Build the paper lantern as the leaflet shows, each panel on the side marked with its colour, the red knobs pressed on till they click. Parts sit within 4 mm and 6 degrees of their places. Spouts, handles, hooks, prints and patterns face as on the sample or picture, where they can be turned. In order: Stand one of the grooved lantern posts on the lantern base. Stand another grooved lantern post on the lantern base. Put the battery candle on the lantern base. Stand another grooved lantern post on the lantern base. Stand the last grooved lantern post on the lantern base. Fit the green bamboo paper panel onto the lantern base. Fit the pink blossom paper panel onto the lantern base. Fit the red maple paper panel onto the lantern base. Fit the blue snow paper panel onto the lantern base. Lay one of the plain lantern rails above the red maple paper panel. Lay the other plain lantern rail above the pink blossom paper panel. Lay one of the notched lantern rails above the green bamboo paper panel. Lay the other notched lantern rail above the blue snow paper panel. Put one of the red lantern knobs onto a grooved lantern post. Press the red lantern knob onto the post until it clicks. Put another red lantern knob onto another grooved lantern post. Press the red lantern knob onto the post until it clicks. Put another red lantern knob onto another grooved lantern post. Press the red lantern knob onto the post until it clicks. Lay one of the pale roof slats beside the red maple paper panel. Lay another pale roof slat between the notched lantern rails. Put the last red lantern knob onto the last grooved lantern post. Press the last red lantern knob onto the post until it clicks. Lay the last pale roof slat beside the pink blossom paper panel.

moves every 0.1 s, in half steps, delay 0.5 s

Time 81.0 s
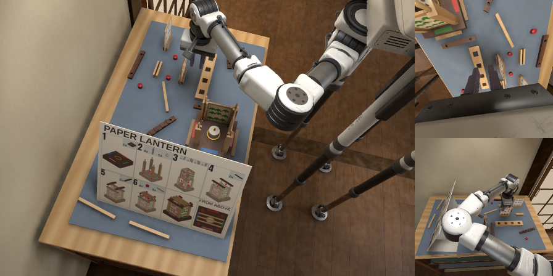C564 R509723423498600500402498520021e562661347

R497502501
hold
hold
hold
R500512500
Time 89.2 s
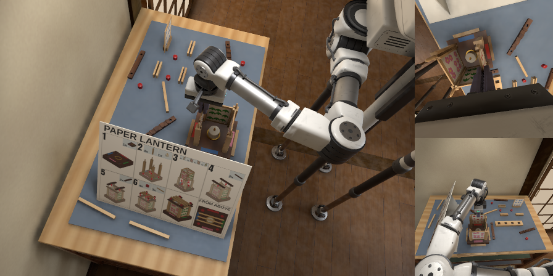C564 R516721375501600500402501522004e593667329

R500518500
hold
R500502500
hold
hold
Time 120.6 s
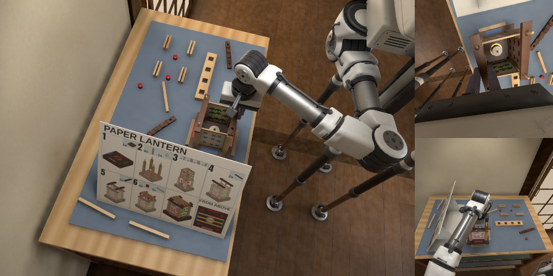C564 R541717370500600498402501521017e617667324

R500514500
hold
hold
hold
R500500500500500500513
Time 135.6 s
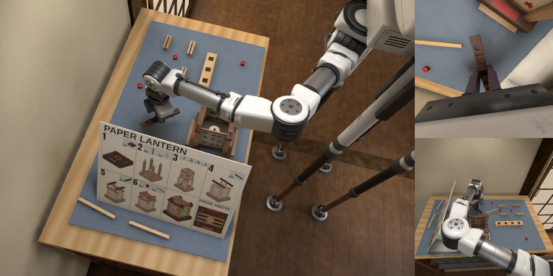C564 R483740379499600499546500411018e565669343

R599468458501536498500
R602480457501536498500e601496463
R599492458501534498500e603500469
R589502460501530498500e591508476
R565516472501524498500e568512484
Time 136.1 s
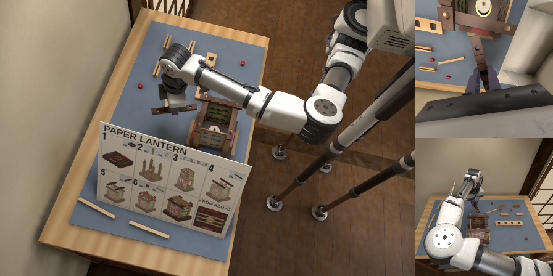C564 R496717373499600500516500401018e579657336

R536522483500516500500e539514491
R514516493
hold
hold
hold
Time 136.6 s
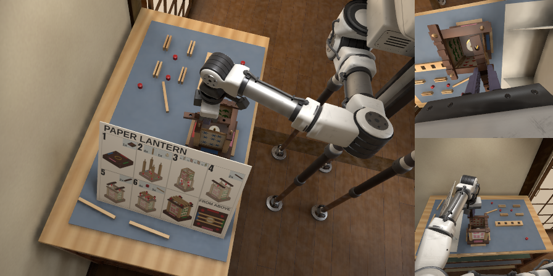C564 R521712363500600500486500401018e604656328

R498506499
R498512499
R500514500
R500514500498502499500
R500518500
R500522500
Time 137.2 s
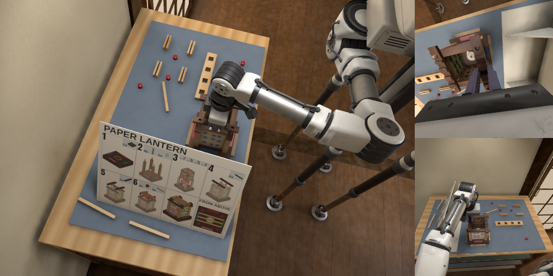C564 R526715361500600500479500402018e609658327

R500520500
R500516500
hold
hold
hold
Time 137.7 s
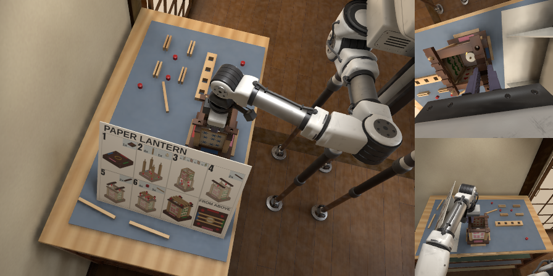C564 R526719360500600500478500402018e609659326

R500500500500500500513
hold
hold
hold
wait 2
R500492500
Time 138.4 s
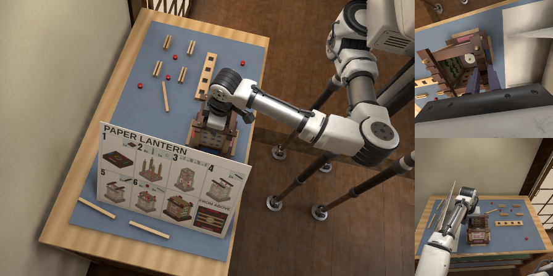C564 R526722360500600500478500402018e609661326

R500478500
R489462510e489476506
R474452526e467470512
R451462546e438476517
R433488564e414492522
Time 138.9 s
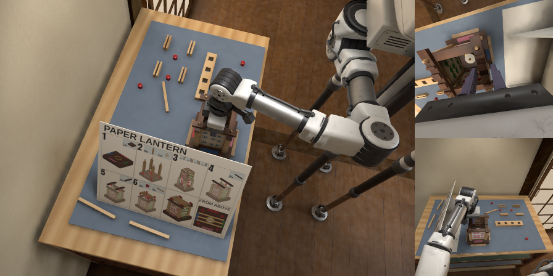C564 R526722360500600500478500402031e609661326

R423516576e398506528
R421534577e399514532
R424544574e403518536
R425548572e408522541
R426550570e410526546
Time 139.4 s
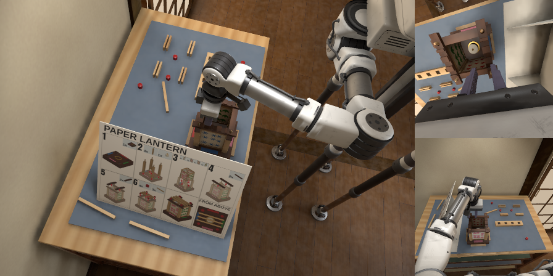C564 R519713367500600500478500402031e602656328

R426552570e412530551
R426554570e417532555
R428556569e422532560
R428556569
R428556569
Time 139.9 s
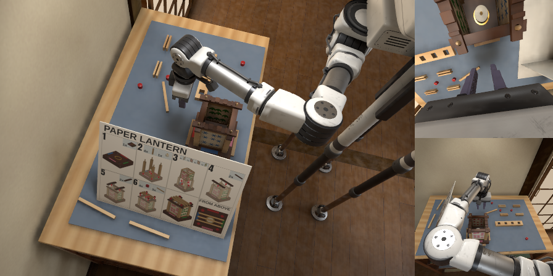C564 R499723386500600500478500402031e577660337

R428558569
R427558568e436538581
R430558565e444536583
R434556561
R447550551
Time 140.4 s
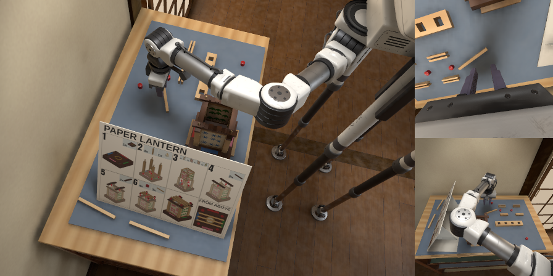C564 R481736403501600499478500402031e556668351

R461538533
R479526517
hold
hold
hold
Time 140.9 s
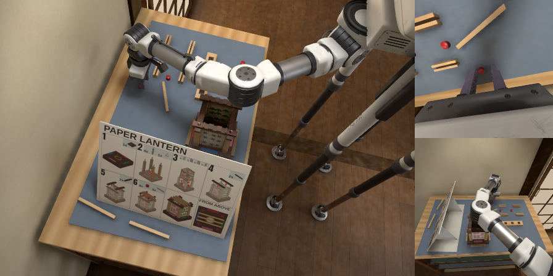C564 R463751420501600500478500402031e540678372

hold
hold
R498510499
R497522501
R499530502500498500500
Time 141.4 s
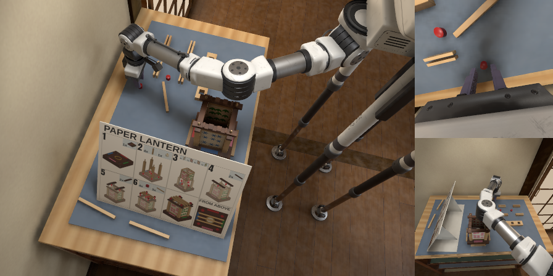C564 R460755423500600500478500402031e537682380

R499530502e500510504
R500524500e501506503
R500516500
hold
hold
hold
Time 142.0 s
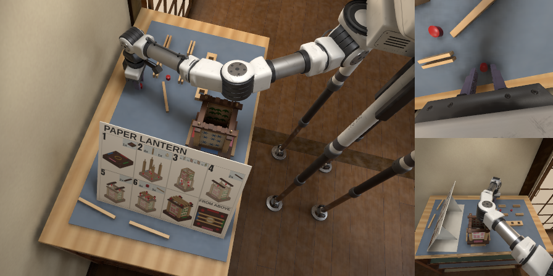C564 R459760423500600500479500402031e537684381

R500500500500500500470
hold
hold
hold
hold
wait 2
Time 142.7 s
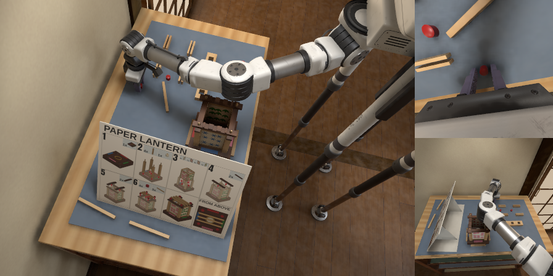C564 R459763423500600500479500402031e537686381

hold
R502486496
R508470491
R523450473
R539438456e529462434
R552432440e541454415
R560434432
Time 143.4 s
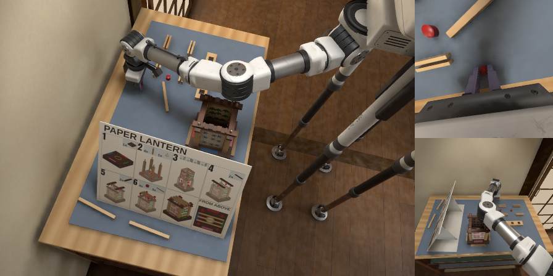C564 R459763423500600500479500402017e537686381

R563438430e558458416
R564440428e562456422
R566442428501502498500e567458427
R567442427e569466432
R565442426e574466436
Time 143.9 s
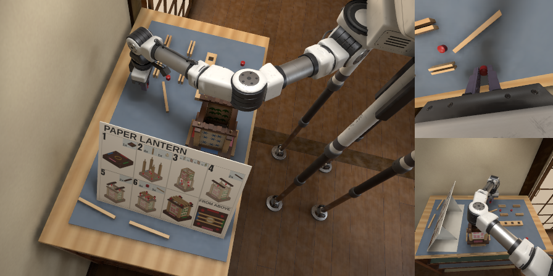C564 R468749414499600499479499402017e542678369

R565444426e575464443
R568446425e580464447
R568446425
R566448424
R566452424
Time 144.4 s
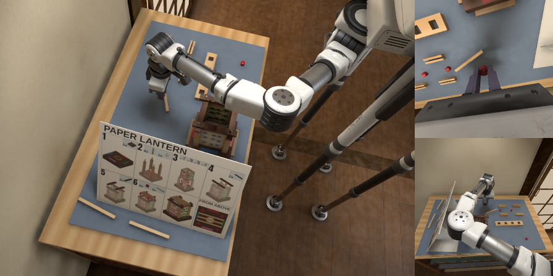C564 R484734395499600500479500402017e558668349

R565458426e584478467
R560466432e579480473
R546484450
R527500468
R512506483
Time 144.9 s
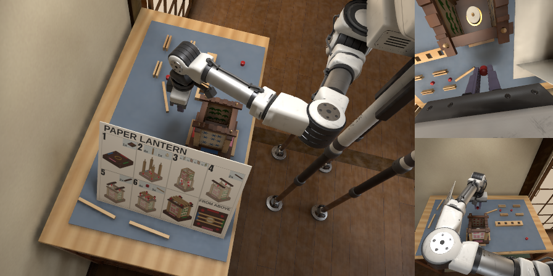C564 R502720377500600500478500402017e579660336

R505504493
hold
hold
hold
R497506501
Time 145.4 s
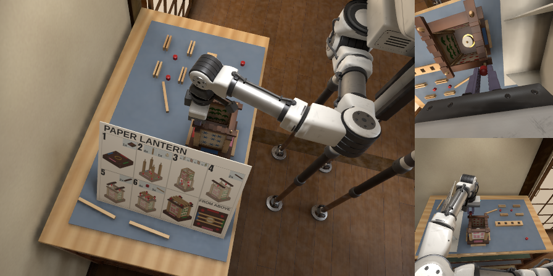C564 R513715363500600500478500402017e596657329

R497512503
R497516501
R497514501
R500512500502500501500
R500510500
R500508500
